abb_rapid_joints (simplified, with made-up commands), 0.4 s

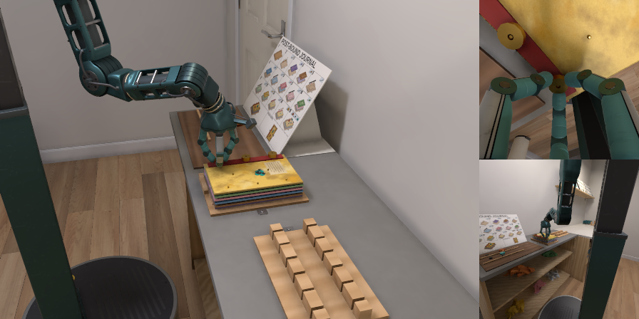R joints 52 6 97 34 -82 122, 352 -254 75, -1 0 -100, -99 -13 1, 18, tips 0 -18 152, 14 8 151, -15 9 152. Torso joints 785. Base. Camera -73 -1148 630, 42 76 -49, 88 -48 0
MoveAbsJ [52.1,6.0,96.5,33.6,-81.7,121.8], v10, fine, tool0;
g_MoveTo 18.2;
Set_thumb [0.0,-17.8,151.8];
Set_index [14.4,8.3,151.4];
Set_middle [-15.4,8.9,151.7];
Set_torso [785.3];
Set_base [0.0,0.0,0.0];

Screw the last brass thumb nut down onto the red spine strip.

MoveAbsJ [45.2,1.0,102.5,8.2,-64.4,167.5], v300, fine, tool0;
g_MoveTo 20.4;
Set_thumb [0.0,-18.8,151.8];
Set_index [15.4,8.3,151.4];
Set_middle [-16.0,8.9,152.3];
